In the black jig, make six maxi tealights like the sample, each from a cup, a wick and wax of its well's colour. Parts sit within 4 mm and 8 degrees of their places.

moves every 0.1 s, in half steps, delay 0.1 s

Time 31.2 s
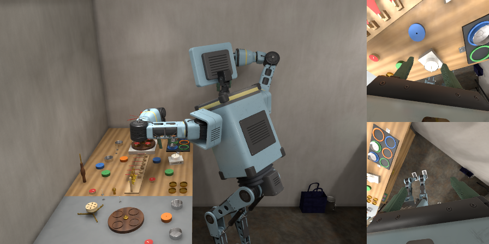C522 R567646769500600500573500568110e644596760 L466713681517597485567499574070e439657611

L499496389490496489500
L503498388490496489500
L505498388490494489500
L507500390490494489500
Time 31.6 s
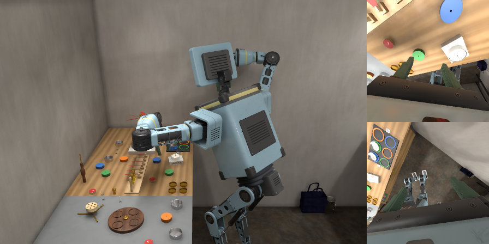C522 R567646769500600500573500568110e644596760 L466712656525595480564499577070e448659587

L511502389490496489500
L513502389490496489500e573510410
Re500504500 L515504390490494489500e582514415
L517506390490494489500e589506422
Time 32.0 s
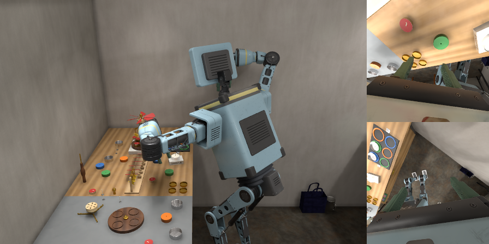C522 R567647769500600500573500568110e644597760 L469712632534591475561499580070e465661567

L520508392490496489500e591484431
L524510391490496489500e594460439
L526510391492496489500e594438451
L528510392493496491500e586424469
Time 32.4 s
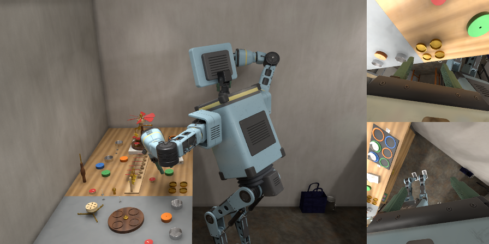C522 R567646769500600500573500568110e644596760 L474714608542586471557499582070e486653554

L528512394491494491500e576414482
L531512396493494491500e570424493
L531516398495496493500e566446496
L532520404495498495500e560470495
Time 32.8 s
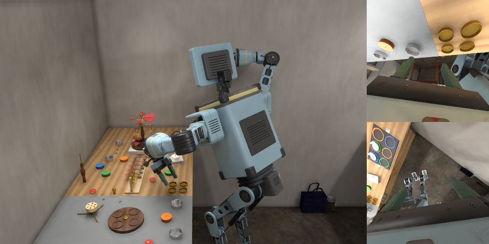C522 R567646769500600500573500568110e644596760 L480717584549581468554500584070e502637551

L526524421495500497500e544484495
L518528445498500498500e524494498
L510526470e508502499
L504522487
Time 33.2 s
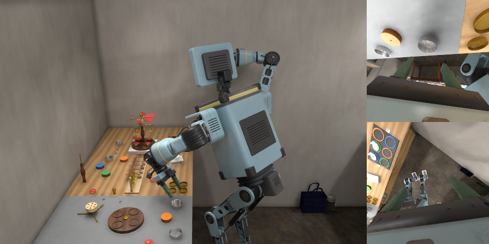C522 R567646769500600500573500568110e644596760 L486723569552579467553500585070e509635550

L500516498
L498508500500500500500
hold
hold
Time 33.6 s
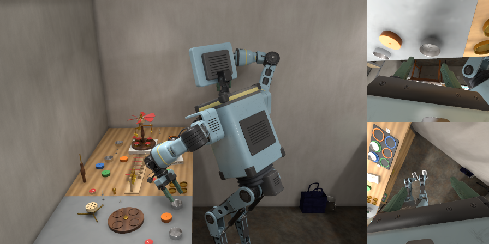C522 R567646769500600500573500568110e644596760 L486726568552579467553500585070e508636550

L500500502
hold
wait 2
L500512500500500500497
L502526500500500500496
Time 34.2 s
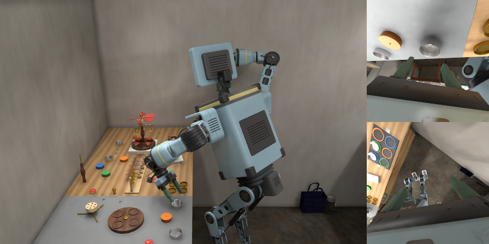C522 R567646769500600500573500568110e644596760 L486726568552579467553500585069e507636550

L500540500500500500497
L500546500e476524500
L500536500
L500518500
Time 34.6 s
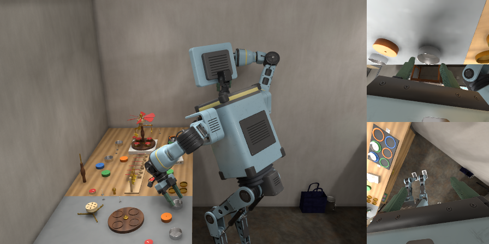C522 R567646769500600500573500568110e644596760 L486735568552579467553500585064e502640550

L500506500
hold
hold
L500500500500500500497
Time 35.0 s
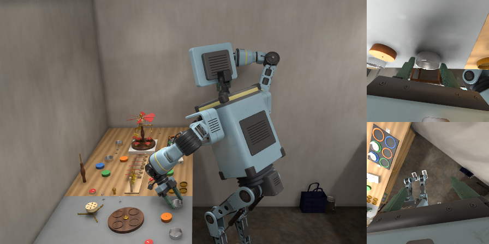C522 R567646769500600500573500568110e644596760 L486736568552579467553500585064e502641550

L500500500500500500496
L500498500500500500497
hold
L500500500500500500497
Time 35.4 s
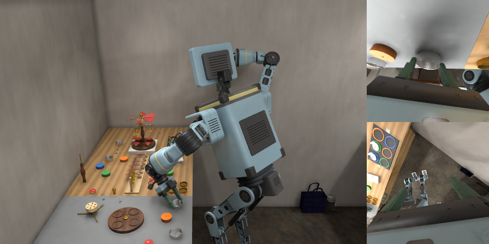C522 R567646769500600500573500568110e644596760 L486736568552579467553500585057e502641550

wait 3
L500488500500500500497
L500470502
L498442510e528480500
L494424525e526480500
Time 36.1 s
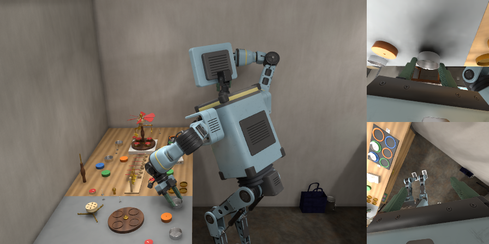C522 R567646769500600500573500568110e644596760 L486731569552579467553500585055e505638550

L486428555500502500500e498492502
L480444580e459492510
L476462597500504498500e424496520
L476474605500506498500e407516524
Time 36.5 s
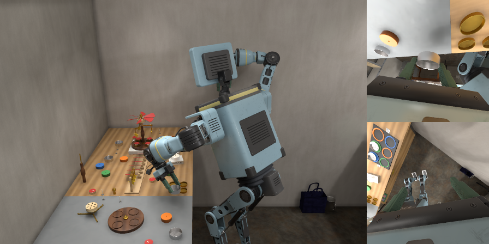C522 R567646769500600500573500568110e644596760 L482717582551579466555501584055e498636552

L478482609e403538527
L482484606500504500500e402548535
L484486608500506500500e398554544
L486488607502506500500e401560554
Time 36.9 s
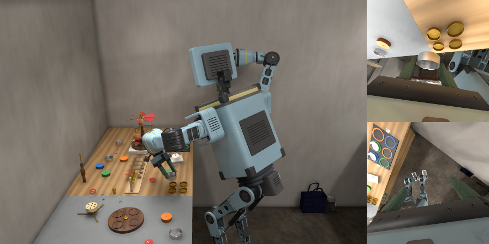C522 R567646769500600500573500568110e644596760 L478713605550579464558501581055e476645560

L488490609502506500500
L492494606500504500500
L497494610500504500500
L499496609500506500500
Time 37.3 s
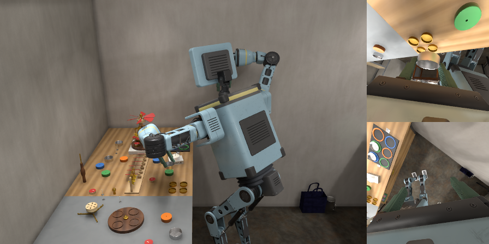C522 R567646769500600500573500568110e644596760 L475710629548579462561501579055e455659577

L503498609500506500500
L506500606500506500500e444546610
L511502608502506500500e455538614
L513504609502504500500e464528621
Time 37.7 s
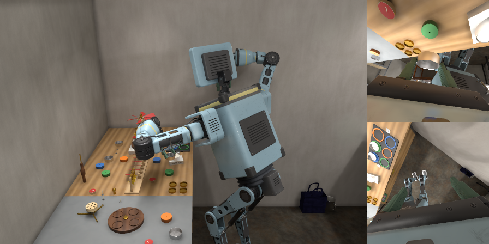C522 R567646769500600500573500568110e644596760 L476710653546579460565501576055e442671602

L516506607500504500500e472510618
L518506606500506500500e480490618
L522508606502506500500e490486617
L524512604502506500500e499486613
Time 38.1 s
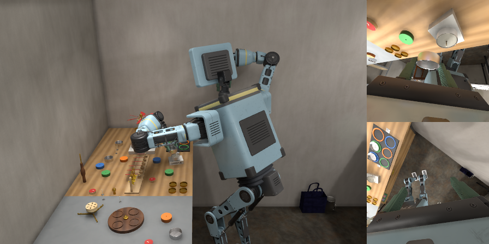C522 R567646769500600500573500568110e644596760 L480711677545579457568501573055e437671628

L528514603502506500500e507486614
L530514603502504500500e517496611
L534518602500504500500e527508611
L536520602500506500500e535512606
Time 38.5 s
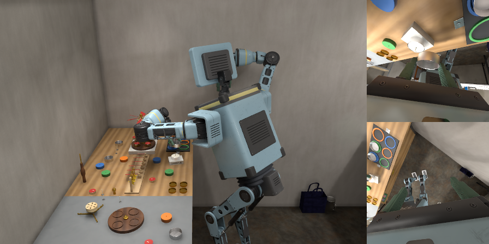C522 R567646769501600500573500568110e644596760 L486714700544578456571500570055e441670653

L537524597e542514601
L534528592502502502500e544512586
L527534573502502502500
L520536550
